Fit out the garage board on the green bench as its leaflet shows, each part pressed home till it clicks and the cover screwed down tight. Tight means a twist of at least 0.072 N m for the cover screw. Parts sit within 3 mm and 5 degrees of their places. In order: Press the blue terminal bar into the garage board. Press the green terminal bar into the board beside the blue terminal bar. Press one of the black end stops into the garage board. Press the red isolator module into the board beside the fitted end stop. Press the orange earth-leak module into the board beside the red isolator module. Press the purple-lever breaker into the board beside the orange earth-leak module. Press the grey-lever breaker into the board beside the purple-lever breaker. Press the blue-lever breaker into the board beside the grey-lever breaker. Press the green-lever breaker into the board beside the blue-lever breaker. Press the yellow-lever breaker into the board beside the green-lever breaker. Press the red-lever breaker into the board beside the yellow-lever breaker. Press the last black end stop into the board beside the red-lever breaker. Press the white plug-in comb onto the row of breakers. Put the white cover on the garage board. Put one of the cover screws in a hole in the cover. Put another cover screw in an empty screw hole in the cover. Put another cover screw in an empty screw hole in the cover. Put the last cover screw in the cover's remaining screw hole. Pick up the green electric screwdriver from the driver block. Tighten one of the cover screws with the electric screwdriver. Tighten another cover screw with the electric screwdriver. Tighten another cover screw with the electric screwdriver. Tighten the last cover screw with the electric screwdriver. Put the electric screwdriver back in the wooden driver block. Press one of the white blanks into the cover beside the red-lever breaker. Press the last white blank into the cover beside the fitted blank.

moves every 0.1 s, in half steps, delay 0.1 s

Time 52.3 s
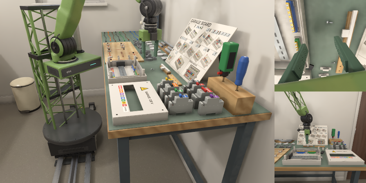C527 R519575493499600501591500542054e451428532

R553502392498510499500
R553502392498510499500
R553500393498510499500
R553502392498510499500
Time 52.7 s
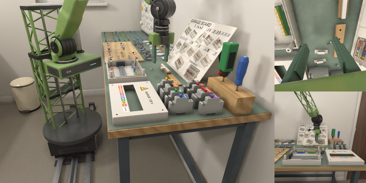C527 R531575469499600500594500535055e458438519

R553502393498510499500
R553502392500510500500
R553502392501510498500
R553502392499510497500
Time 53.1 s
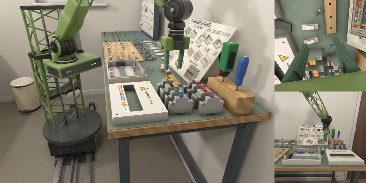C527 R543575445499600501596500527055e466450504

R554500394498510499500
R554502394498510499500
R552502395498510499500
R548500400498508499500
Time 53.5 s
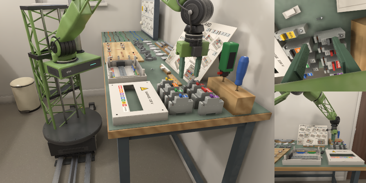C527 R553575424499600501598500521055e472462494

R542502417
R533502435498502499500
R524500457
R514502473
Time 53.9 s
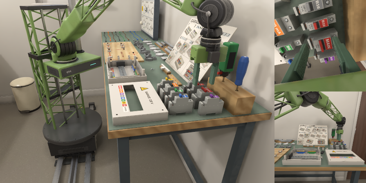C527 R562575407499600500598501518055e480481481

R507500487
R501500496
hold
hold
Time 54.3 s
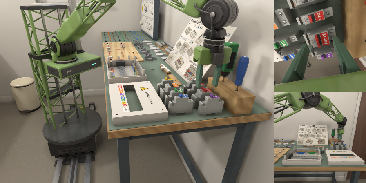C527 R563575405500600500598500518055e480482480

hold
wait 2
R499500502
hold
hold
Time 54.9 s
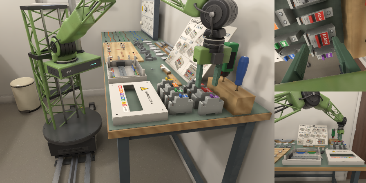C527 R562575405500600500598500518055e480482480

hold
R500510500
R500522500501500498500
R500534500
R499538502
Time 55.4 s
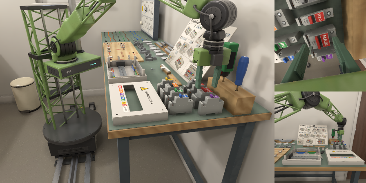C527 R563578405500600500598500518055e480483480

R500532500
R500520500
hold
hold
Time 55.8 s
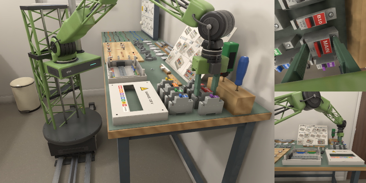C527 R562584405500600500598500518055e481485479

R500500500500500500482
hold
hold
hold
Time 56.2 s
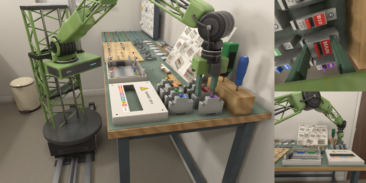C527 R562584405500600500598500518045e481485479

hold
R500500500500500500492
hold
hold
R500486500
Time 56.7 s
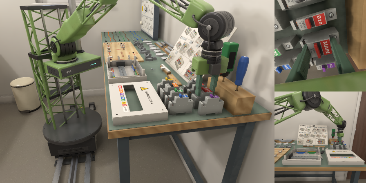C527 R562584405500600500598500518044e481485479

R499464502
R494432504
R486406510
R470394524
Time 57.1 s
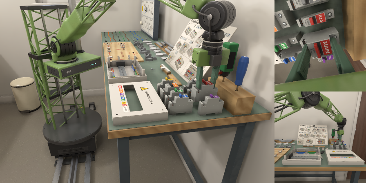C527 R562574406500600500598500518044e480481481

R453398538
R434422555
R419448567
R410474574
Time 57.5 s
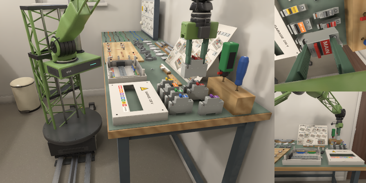C527 R547555418501600500598499518044e465457493

R407490577
R406506579
R406516581
R407520584
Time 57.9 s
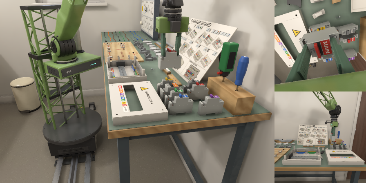C527 R527555435501600500598499518044e451440505

R411520585
R416522589
R419522592
R424522596
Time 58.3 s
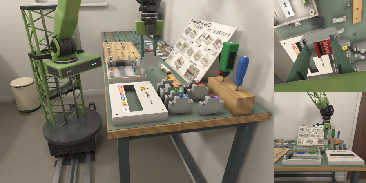C527 R508561455501600500598499518044e439428517

R427522597
R434524602
R439524606
R445524608
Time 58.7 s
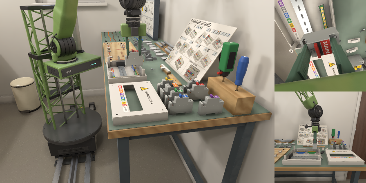C527 R494566474501600500598499518044e432422526

R447524608
R449526607
R453530602
R461530586
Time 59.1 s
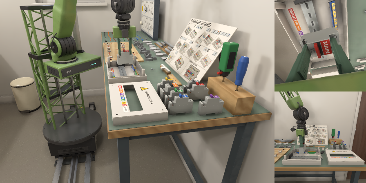C527 R482572498501600499598499518044e426416538

R470530566
R482526538
R494522517
R499512504
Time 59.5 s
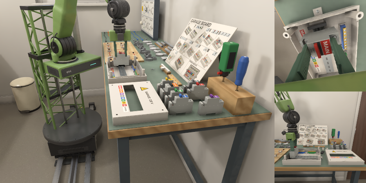C527 R477579510501600500598500518044e428416542

R499504502
hold
hold
R499508504
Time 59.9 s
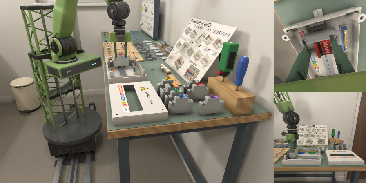C527 R477579510500600500598500518044e428416542

R497516508
R498520506501498503500
R499520502
R500522500500500500500
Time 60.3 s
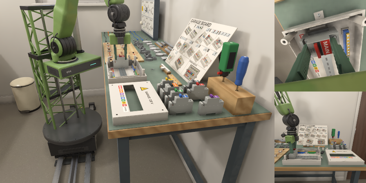C527 R476583512500600501598500519044e431417540

R500526500
hold
R500528500
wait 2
R500520500
R500514500
R500508500
